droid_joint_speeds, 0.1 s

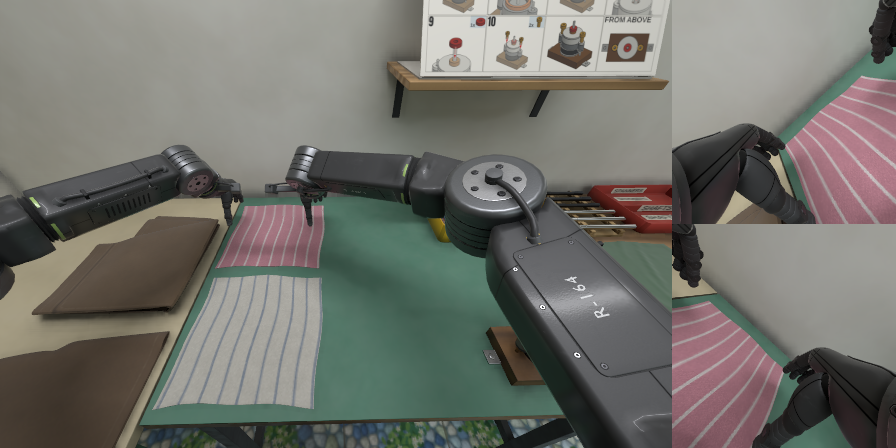R joints 100 -1 -109 60 -110 61 -109, 660 65 80, 6 0 -100, 100 1 6, 78, tips 13 -6 105, 18 85 105, 3 85 105, -10 85 102, -23 83 88. L joints 96 48 -99 83 67 -55 46, 661 264 80, 5 0 -100, -100 -1 -5, 78, tips 13 6 104, 18 -84 106, 3 -84 105, -11 -85 102, -23 -84 88. Torso joints 593. Base. Head 0 40. Camera 140 2 473, 76 0 -65, 0 -100 0

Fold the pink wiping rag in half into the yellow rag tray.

[-0.27, -0.07, 0.12, -0.21, -0.18, 0.04, -0.04, 0.03, 0.000, 0.000, 0.000, 0.000, 0.000, 0.000, 0.000, 0.000, 0.000, 0.000, 0.000, 0.000, 0.000, 0.000, 0.000, -0.16, -0.11, -0.03, -0.14, -0.06, 0.05, 0.10, 0.04, 0.000, 0.000, 0.000, 0.000, 0.000, 0.000, 0.000, 0.000, 0.000, 0.000, 0.000, 0.000, 0.000, 0.000, 0.000, -0.004, 0.000, 0.000, 0.00, 0.00, 0.00]
